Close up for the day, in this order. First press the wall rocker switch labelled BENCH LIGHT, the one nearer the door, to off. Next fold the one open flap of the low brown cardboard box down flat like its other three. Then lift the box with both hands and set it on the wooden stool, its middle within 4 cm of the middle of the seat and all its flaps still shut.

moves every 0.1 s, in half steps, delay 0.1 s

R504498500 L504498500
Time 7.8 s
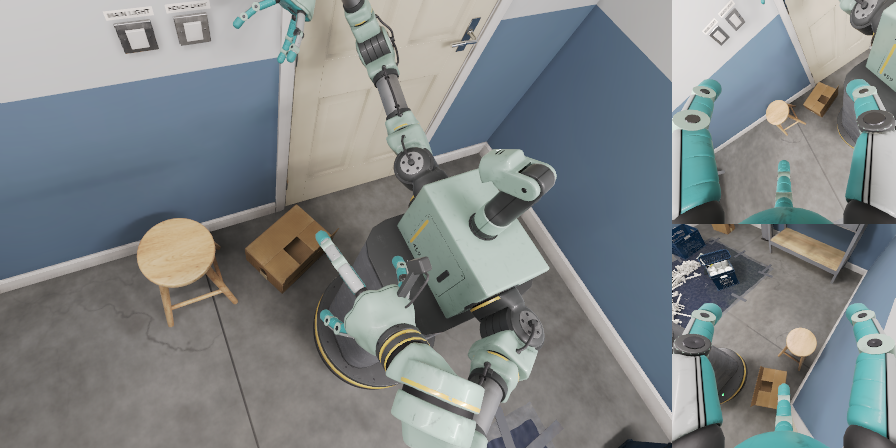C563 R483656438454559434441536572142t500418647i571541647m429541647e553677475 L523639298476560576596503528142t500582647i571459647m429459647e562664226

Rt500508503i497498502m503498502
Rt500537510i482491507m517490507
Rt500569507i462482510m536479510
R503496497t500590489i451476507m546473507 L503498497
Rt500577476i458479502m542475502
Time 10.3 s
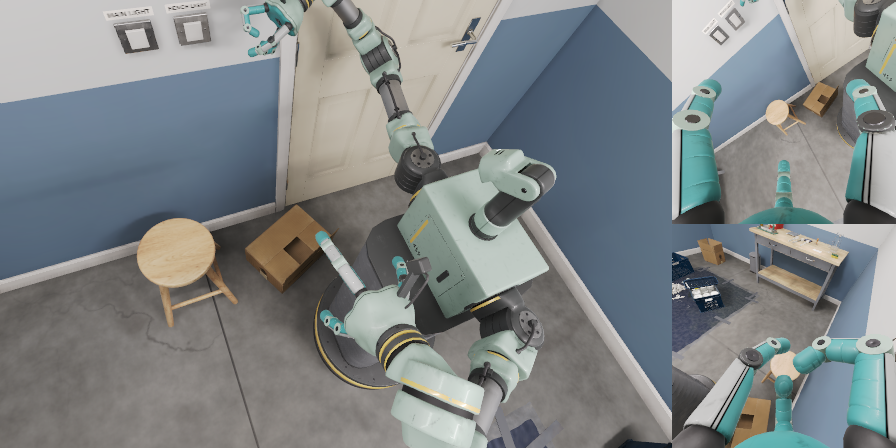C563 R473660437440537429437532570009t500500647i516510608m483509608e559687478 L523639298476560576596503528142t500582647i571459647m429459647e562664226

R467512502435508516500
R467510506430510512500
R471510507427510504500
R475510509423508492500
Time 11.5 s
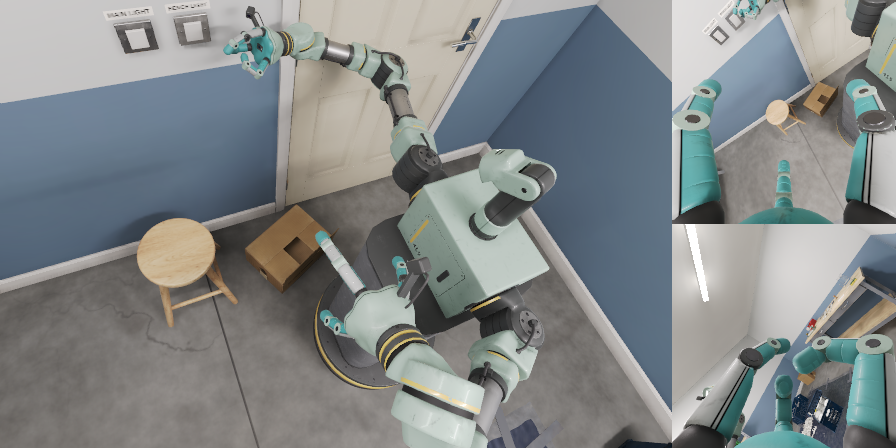C563 R459665440430470435488595470009t500500647i516510608m483509608e569699479 L523639298476560576596503528142t500582647i571459647m429459647e562664226

R497504501425468426500
R498504499427466425500
R497504501427468425500
R497504501427470425500
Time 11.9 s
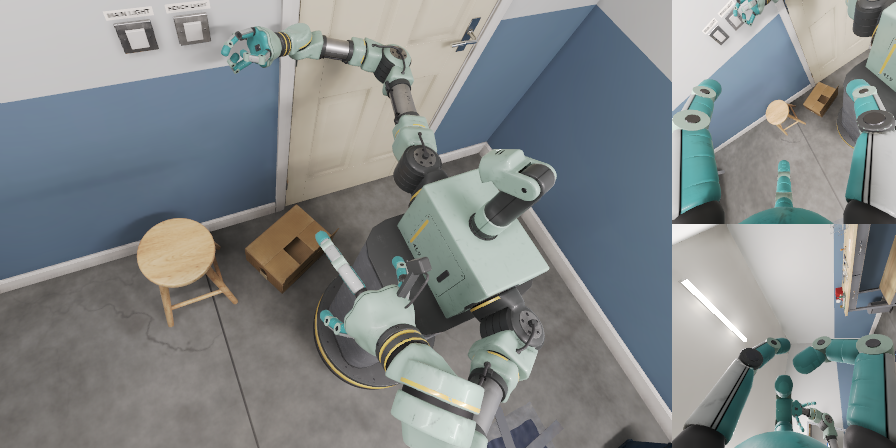C563 R458667441430472434544556430009t500500647i516510608m483509608e569690479 L523639298476560576596503528142t500582647i571459647m429459647e562664226

R497506501426472422500
R495506502426474422500
R492508503427480420500
R491510505431488422500e504460495
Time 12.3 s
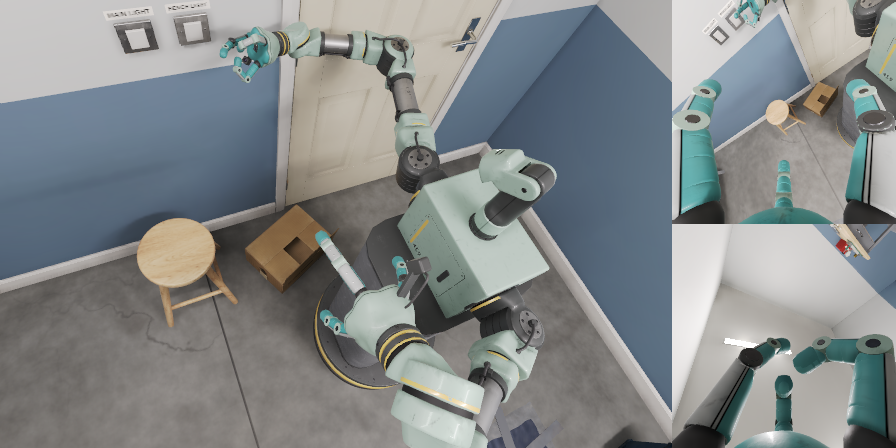C563 R457669441429475434568498427009t500500647i516510608m483509608e569684479 L523639298476560576596503528142t500582647i571459647m429459647e562664226

R491514507437500422500
R487516510450512427500
R484520513472530441500
R482520517497542455500
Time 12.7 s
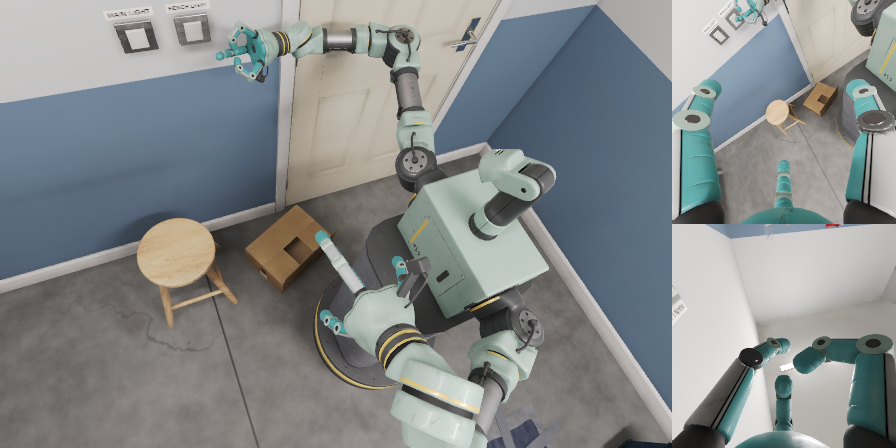C563 R454672443420486441553438442009t500500647i516510608m483509608e572675478 L523639298476560576596503528142t500582647i571459647m429459647e562664226

R486518518520550472500
R487518521534552481500
R487516521542554487500
R488514523546554489500
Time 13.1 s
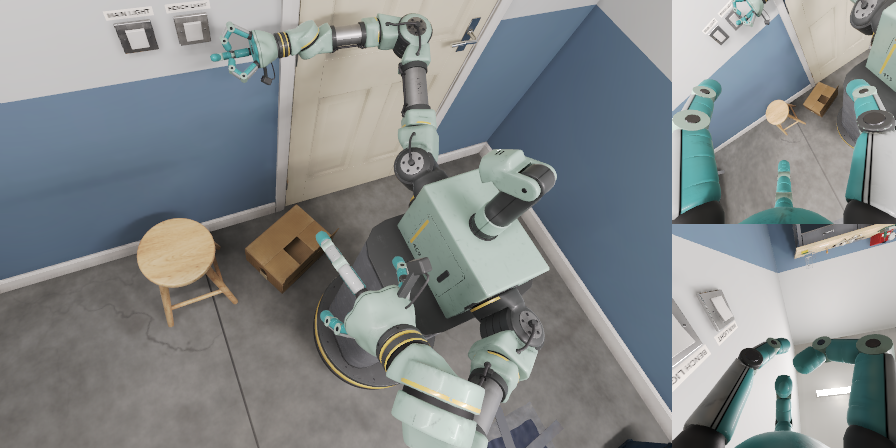C563 R450677447406508468519434428009t500500647i516510608m483509608e575666476 L523639298476560576596503528142t500582647i571459647m429459647e562664226

R490512524549554492500
R492510525549554492500
R494508526548554494500
R496506526548554494500
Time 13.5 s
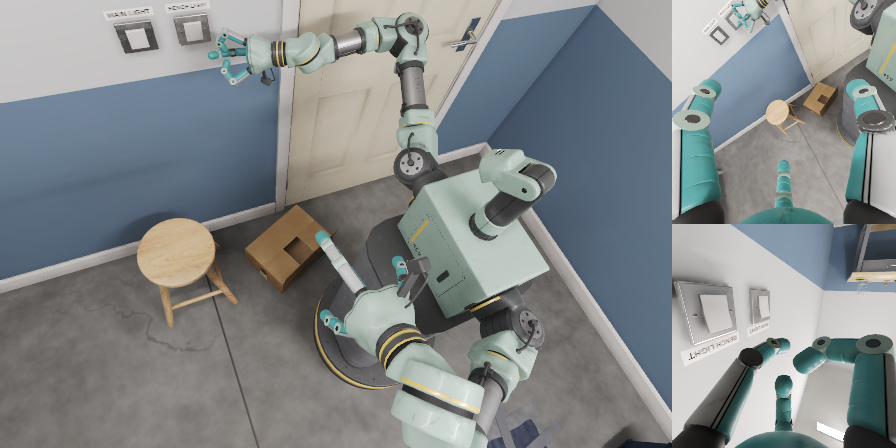C563 R447681454402519510483462409009t500500647i516510608m483509608e568665475 L523639298476560576596503528142t500582647i571459647m429459647e562664226

R496504524550554495500
R497502523550554495500
R499502523550554495500
R500500522549550496500
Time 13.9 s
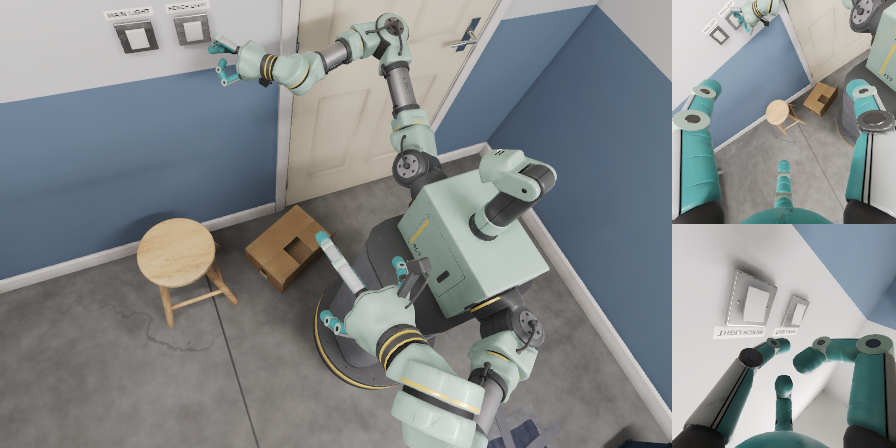C563 R446682459413514547451492413009t500500647i516510608m483509608e552671473 L523639298476560576596503528142t500582647i571459647m429459647e562663226

R502500520542544498500
R504498517531534498500
R506498511518522499500
hold
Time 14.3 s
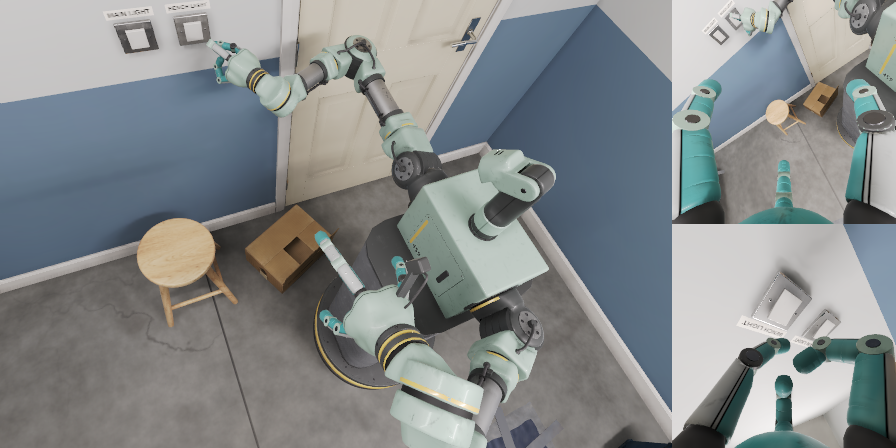C563 R446682463427503568432512427009t500500647i516510608m483509608e540686471 L523639298476560576596503528142t500582647i571459647m429459647e562663226

hold
hold
hold
hold
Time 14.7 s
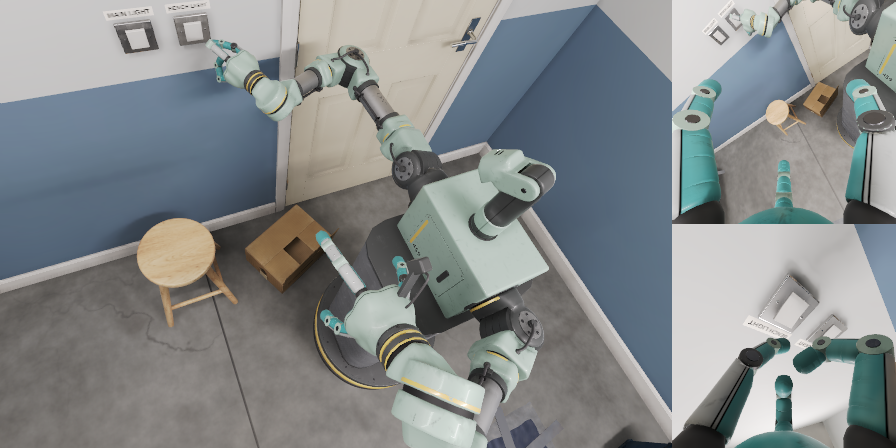C563 R446682463430500571429514431009t500500647i516510608m483509608e538691470 L524639298476560576596503528142t500582647i571459647m429459647e562663226

hold
R507496499
R507494499
R507494499
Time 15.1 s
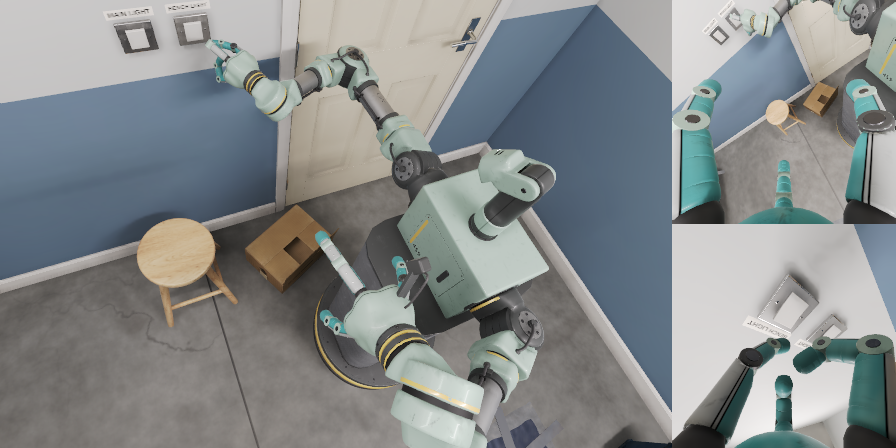C563 R446682463430500571429514431009t500500647i516510608m483509608e538691470 L523639298476560576596503528142t500582647i571459647m429459647e562664226

hold
hold
R489498511
R474498522
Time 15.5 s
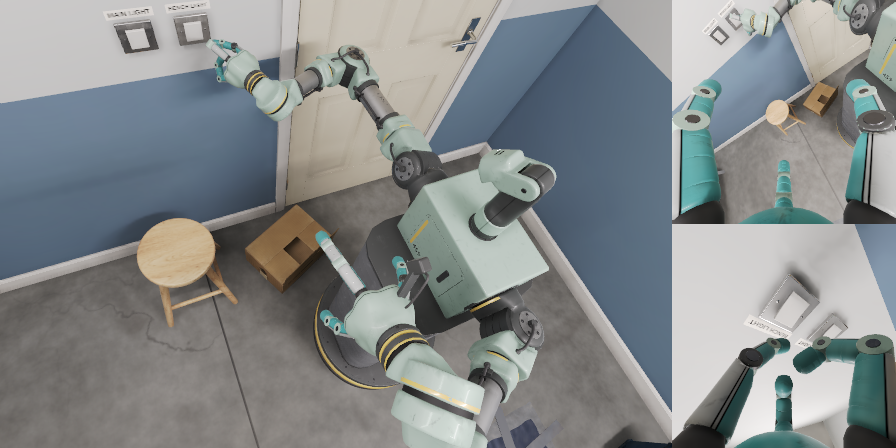C563 R446681463430500571429514431009t500500647i516510608m483509608e538691470 L523639298476560576596503528142t500582647i571459647m429459647e562664226

R460498535
R454498539
R457498541
R466498536
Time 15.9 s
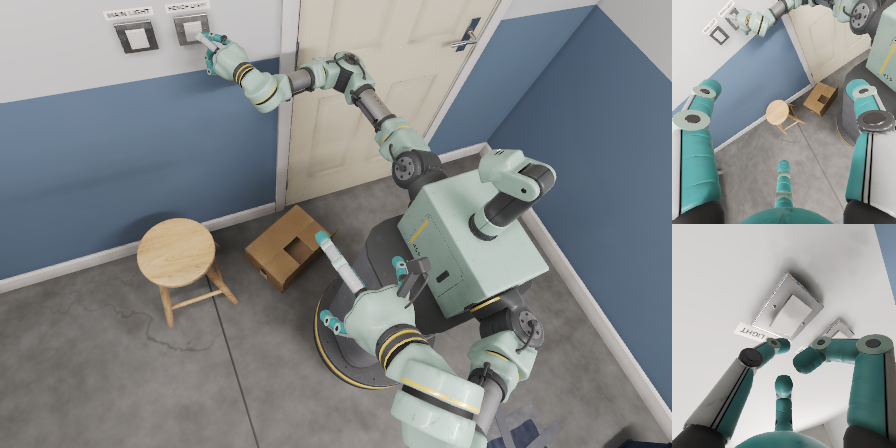C563 R437682471430501572429514431009t500500647i516510608m483509608e535697468 L523639298476560576596503528142t500582647i571459647m429459647e562664226

R480498528
R488496523
R493496521
R496496520
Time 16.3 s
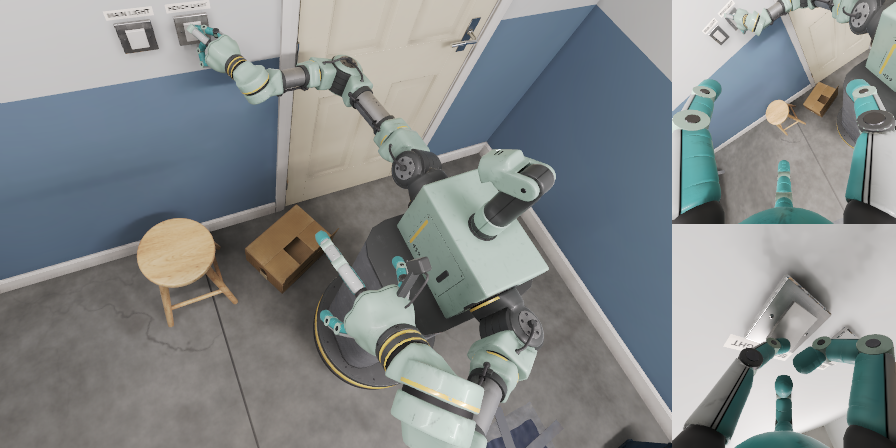C563 R433682476430500571429514431010t500500646i516510608m483509608e534697468 L523639298476560576596503528142t500582647i571459647m429459647e562664226

R497496518
R497498518
Rt500496503
R497500512t500494504
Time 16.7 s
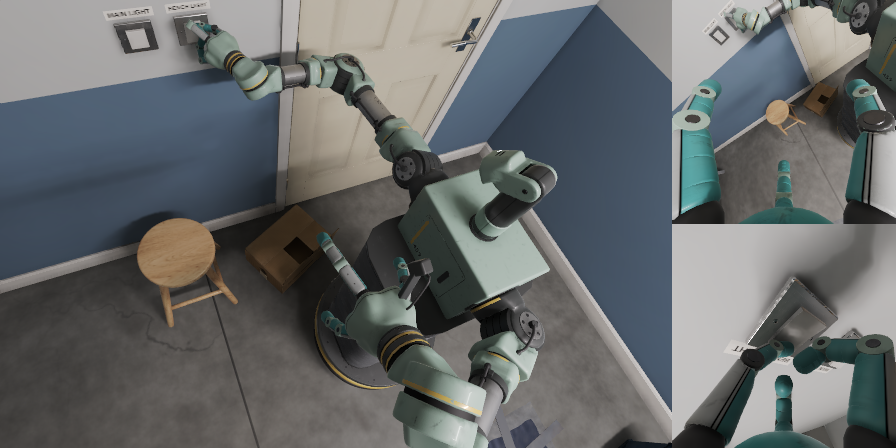C563 R433681478430500571430514431013t500506643i516510608m483509608e535696468 L524639298476560576596503528142t500582647i571459647m429459647e562664226

Rt500492505
Rt500491505
Rt500490506
R500500504t500489506 L499500502
R509502489t500488507 L490512502499494497500
R519504465t500487507 L478530502500488496500
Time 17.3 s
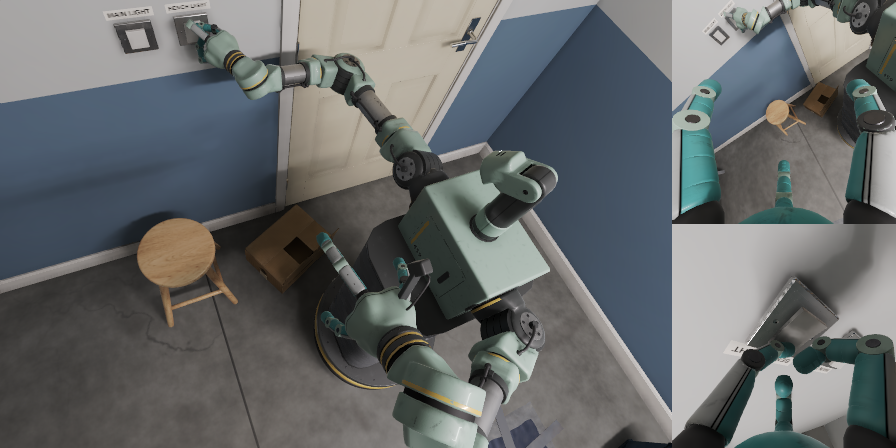C563 R432681478430500571430514430013t500506643i516510608m483509608e535696468 L524639298476560576596503528142t500582647i571459647m429459647e562664226

R535508432t500488507 L462552497499480491500
R546514409495500502500t500496502 L454568492500474489500
R549534412482498506500t500505498 L450580486498470488500
R545560434471498507500t500507496e496530494 L450584486498470488500
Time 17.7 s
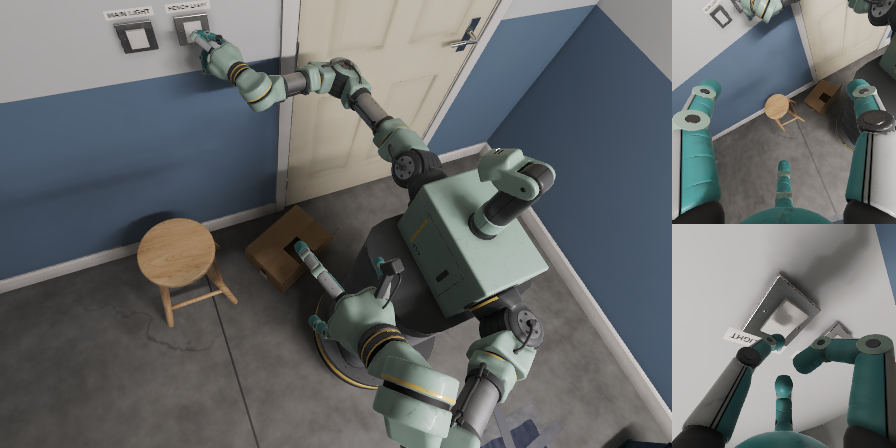C563 R437684468430501571430513430014t500492651i516510608m483509608e533701467 L516648298470562573592499539142t500582647i571459647m429459647e561669225

R536580461464496509500t500506497 L451584488498472488500
R531586478459496509500 L454586492498472488500
R529588488458498508500 L459588490498474490500e494560493
R531588489458500508500 L461590488498474490500e493560497
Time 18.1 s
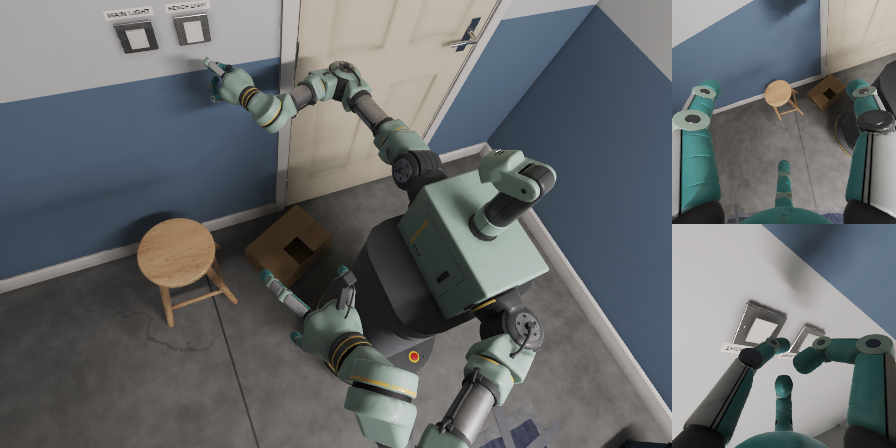C563 R443698458427511568431494428010t500500647i516510608m483509608e535701468 L506664295462565566583492555142t500582647i571459647m429459647e560678223

R532586490458502507500e512416507 L462592487497476492500
R534584490456502506500e510422502 L465594486495476491500
R538584492456506506500e506452500 L469594485495478491500
R539586494455508503500e506482500 L475594487495478491500
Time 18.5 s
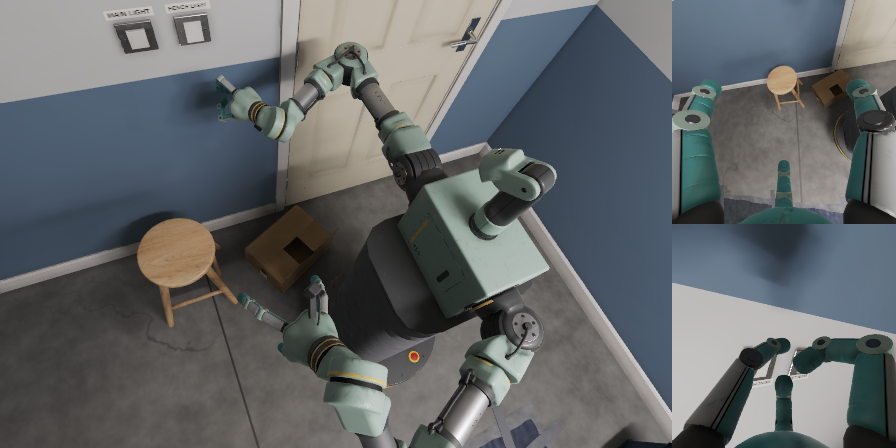C563 R448715456427525563432472432009t500500647i516510608m483509608e538687470 L498682293456569557572489568142t500582647i571459647m429459647e559689222

R537586494457510504500e502496501 L476594490496480494500
R537584494457512504500e505502504 L479596489496480494500
R539582494460512503500 L483598489496482494500
R541582495461514501500 L485600489496482494500
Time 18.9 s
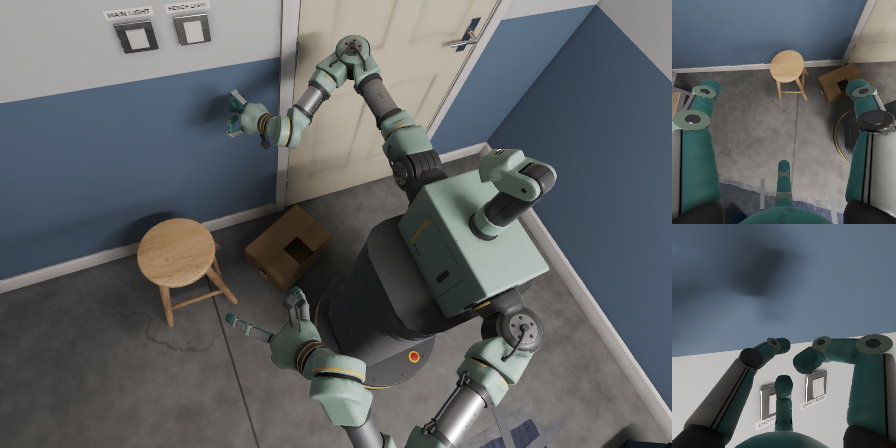C563 R454732455429539558430452447009t500500647i516510608m483509608e539683470 L493701291453573549562488578142t500582647i571459647m429459647e560699221

R541582495461516501500 L489600491496484494500
R542582493461518501500 L492600492496484494500
R544582494461520501500 L496600494496486494500
R545580497463522500500 L500600496496488494500e511562509
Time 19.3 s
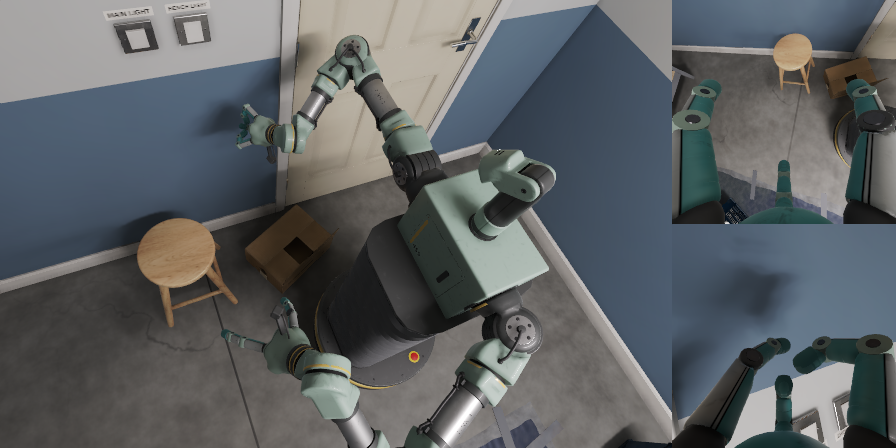C563 R461749454434553553426440469009t500500647i516510608m483509608e539684470 L490720289451576542552487584142t500582647i571459647m429459647e562710221

R546580498465524501500 L504600495495488496500
R546580498466524499500 L508600497497490497500
R548578498466526499500 L510600498497490497500
R548576500466526499500 L511600500498492495500
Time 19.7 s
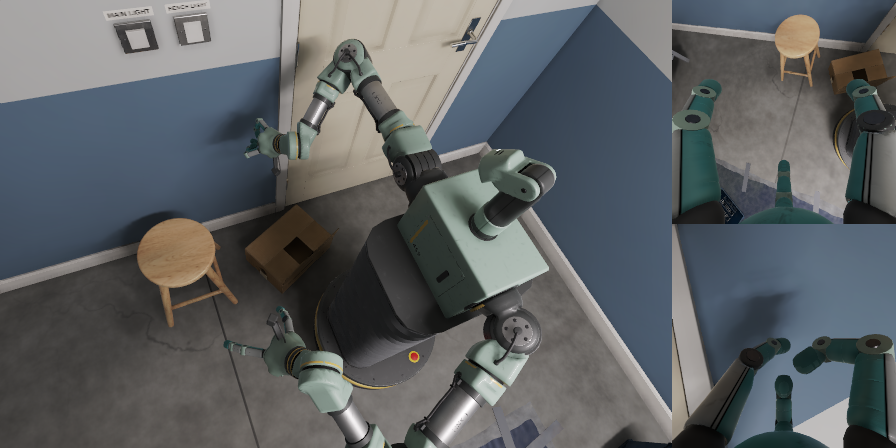C563 R470765453441565549424435495009t500500647i516510608m483509608e539687470 L489740288450579536545488588142t500582647i571459647m429459647e565721222

R549576501468528500500 L514600502498494495500
R549576501468528498500 L518600503498494495500e527562513
R550576499471530497500 L524600504500494496500e531564515
R552574500471532497500 L527598507502496496500e533562516
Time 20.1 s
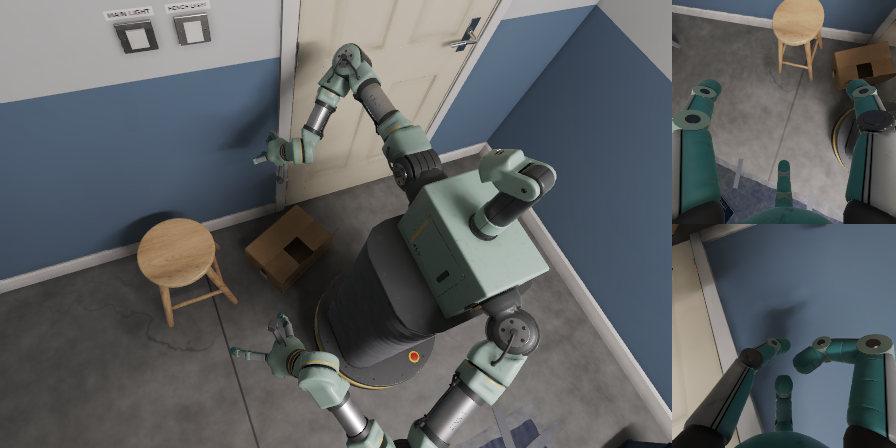C563 R479781453450575543425437522009t500500647i516510608m483509608e539691471 L491759288452581533541488590142t500582647i571459647m429459647e570732224

R554572501474534496500 L531596508502498496500e535558514
R554570501474534496500 L533596509502498494500e536556517
R554570501476534496500 L537594511502500494500
R556570501476534496500 L540594514502500494500
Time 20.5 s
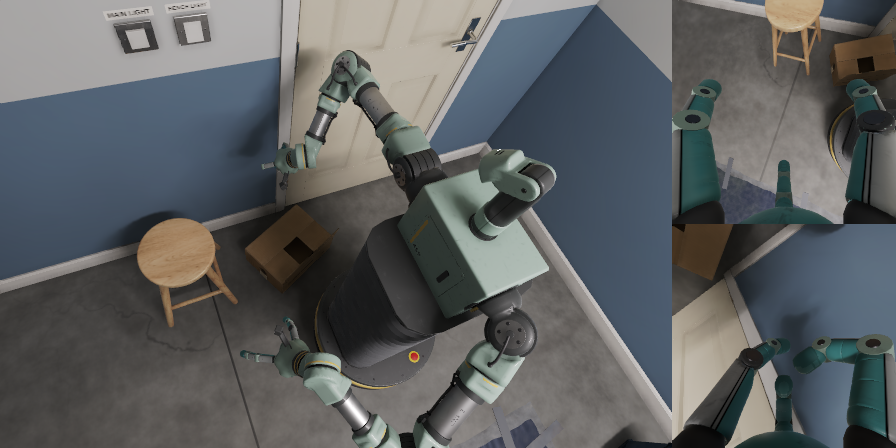C563 R488795453461583539432445548009t500500647i516510608m483509608e539696471 L497778290453582533539486591142t500582647i571459647m429459647e577743226

R556568501478536495500 L543590516504502495500
R556566501480536496500 L549588518505502493500
R558566502481538494500 L551586519508502492500
R559564503481538494500 L554586520508504492500
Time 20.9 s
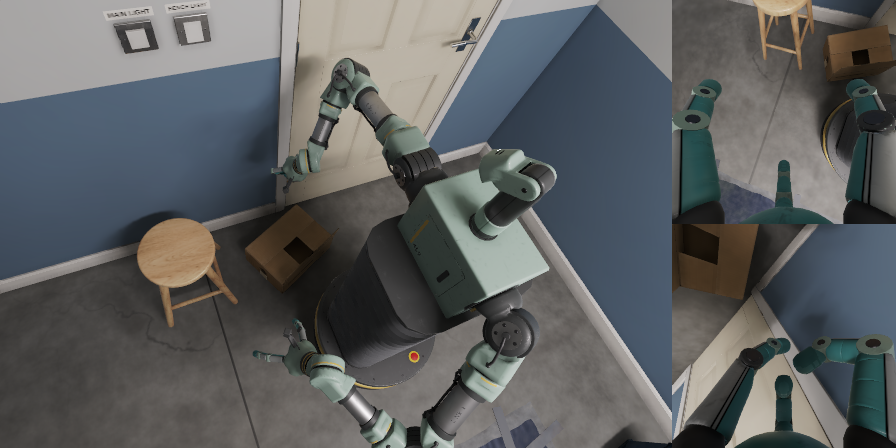C563 R499809453471589534445455570009t500500647i516510608m483509608e540702471 L504796293457583535539482590142t500582647i571459647m429459647e585752229

R559562503483538493500 L556582521508504492500
R558560502485538494500 L558576522508504492500
R549550503489532495500 L551562519508504492500e540532519
R536536502491524496500 L540546514507504494500e531524515
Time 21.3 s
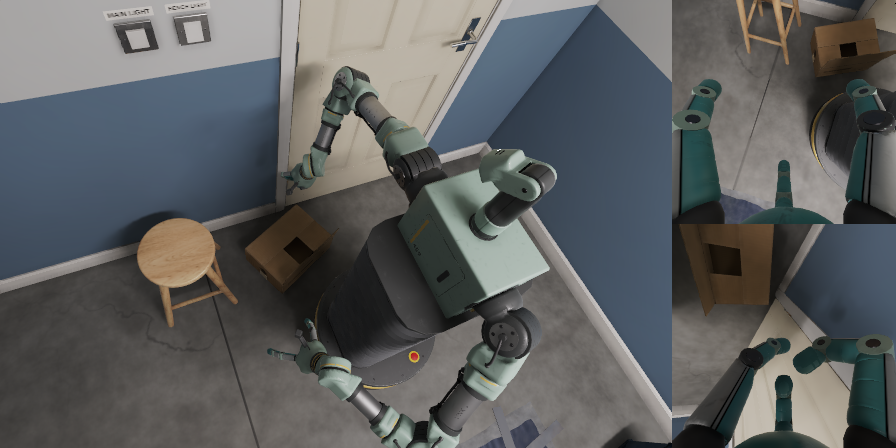C563 R510822453483594529463466586009t500500647i516510608m483509608e542709471 L515812297463584540540475589142t500582647i571459647m429459647e593759232

R522518500494514498500 L523524507e516514509
L511508505e506504502
hold
hold
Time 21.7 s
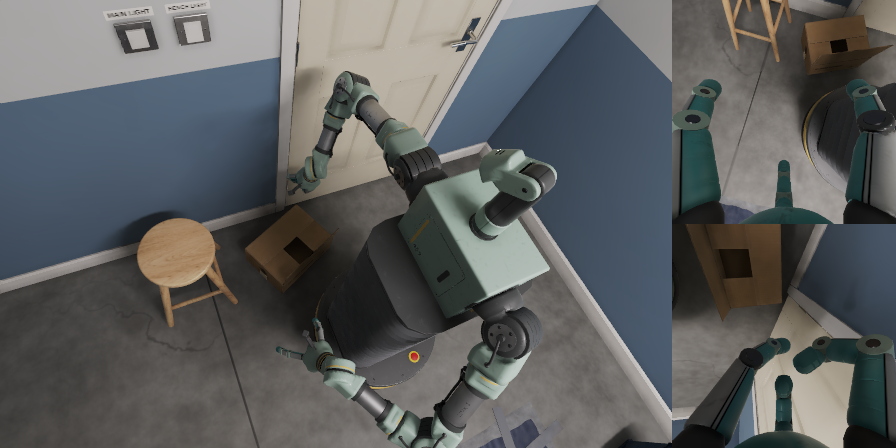C563 R515827453488596527473471592009t500500647i516510608m483509608e543712470 L520818299466583543540472587142t500582647i571459647m429459647e598762233

L501498498
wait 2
R500496500 L501496498
L503494499
R500496500
L503496499
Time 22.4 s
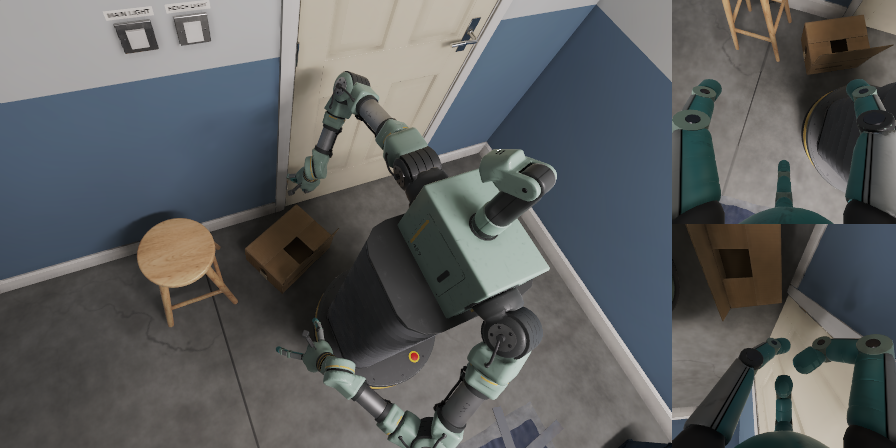C563 R514827453488596527472471592009t500500647i516510608m483509608e543712470 L520818299466583543540472587142t500582647i571459647m429459647e597762233

hold
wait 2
Re510510502
Re519512506
Re524518505
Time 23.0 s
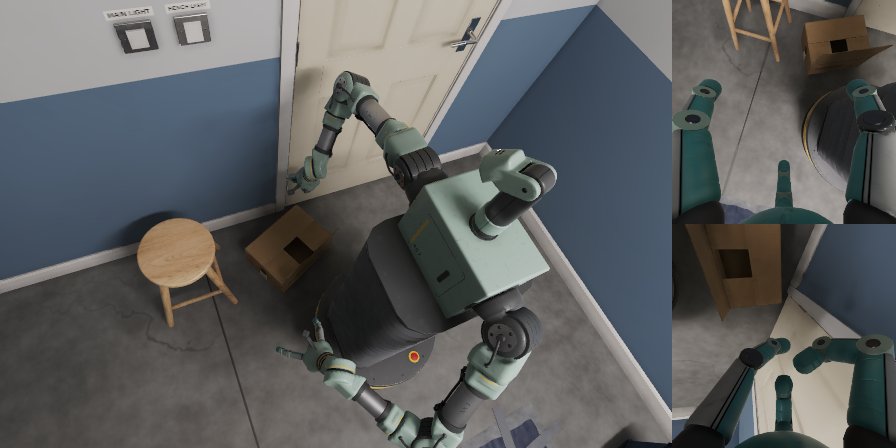C563 R514827453488595527472471591009t500500647i516510608m483509608e545713471 L520818299466583543540472587142t500582647i571459647m429459647e597762233

Re527518507
Re532522507
Re538526507
Re543530507
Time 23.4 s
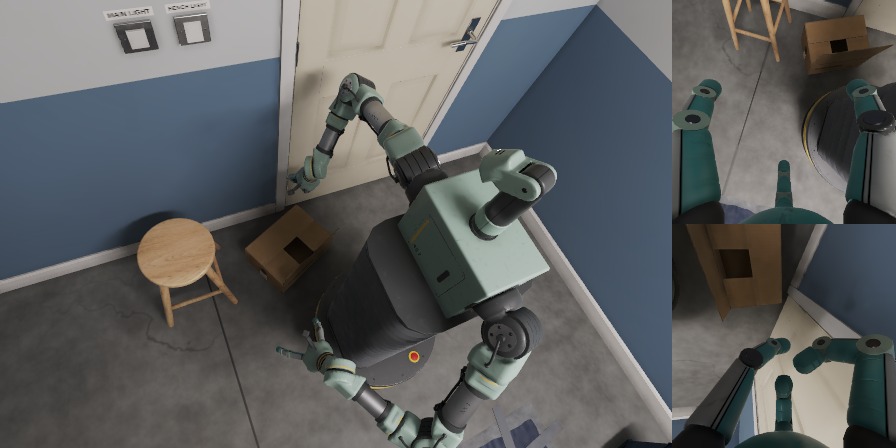C563 R514827453488596527472471592009t500500647i516510608m483509608e548715472 L520818299466583543540472587142t500582647i571459647m429459647e597762233

Re550538505
Re558546502
Re564552498
Re570560492
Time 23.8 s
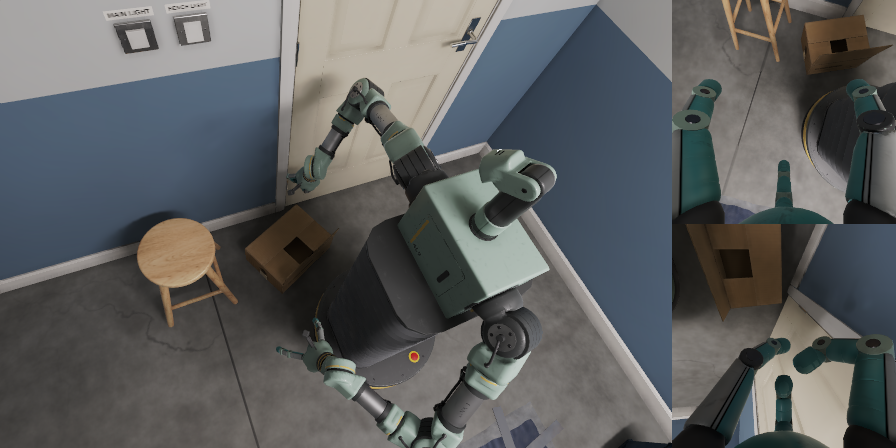C563 R514827453488596527472471592009t500500647i516510608m483509608e561724473 L520818299466583543540472587142t500582647i571459647m429459647e597762233

Re575568486
Re575574477
Re572578467
R500496500e569580459
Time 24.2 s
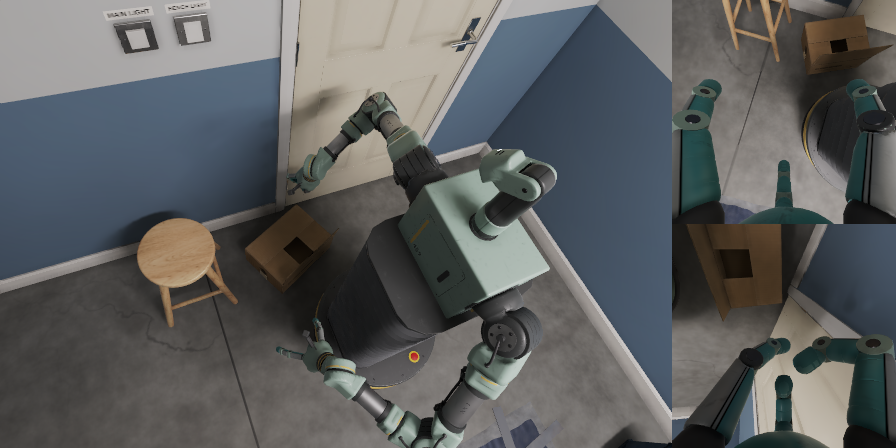C563 R514827453488596527472471592009t500500647i516510608m483509608e575737469 L520818299466583543540472587142t500582647i571459647m429459647e597762233

Re564582451
Re556582443
Re551582434
Re543580427
